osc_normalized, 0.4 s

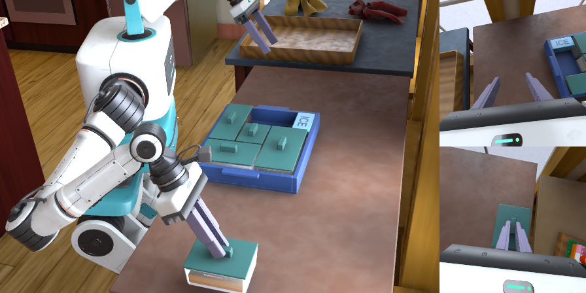R 268 -513 98, 44 -13 -89, -29 -96 0, 14. L 426 345 173, 52 -20 -83, -35 -94 1, 73. Base. Camera 323 -1320 839, -4 85 -53, 100 1 -6

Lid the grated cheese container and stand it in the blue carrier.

[0.200, 0.290, 0.394, 0.000, 0.000, 0.000, 1.00, 0.000, 0.000, 0.000, 0.000, 0.000, 0.000, -0.15, 0.000, 0.000, 0.000]
